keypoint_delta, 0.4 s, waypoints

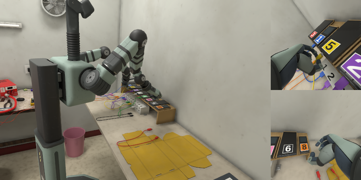R 165 446 1121, 11 87 48, 97 1 -23, 14, tips 14 21 91, 14 59 92, 6 36 62, -8 33 55. L -38 537 1533, 19 97 12, 38 4 -92, 2, tips 17 -28 90, 19 -48 92, 5 -38 53, -9 -36 47. Base. Camera 647, 3 33 94, 100 -8 0

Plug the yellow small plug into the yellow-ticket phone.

R501500500503500499495500501t500500500i500500500m500500499r500500500 L497502498497499503501500495t503490495i499510494m500500500r500500500
